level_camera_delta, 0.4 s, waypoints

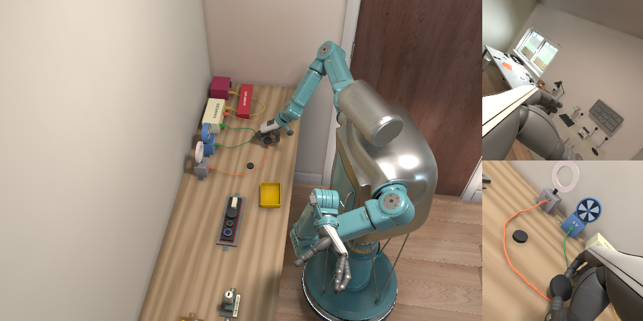R 50 1649 1495, -1 100 0, -99 -1 17, 20, tips 17 22 107, 17 71 108, 7 44 63. L 144 1130 565, -61 15 -78, -78 4 62, 96, tips 15 12 123, 21 -106 124, 4 -106 125. Base. Camera 1691, -3 77 64, 100 4 0

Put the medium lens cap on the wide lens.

R467443444502500509486t500509497i501491497m500501499 L500500500 B500500500
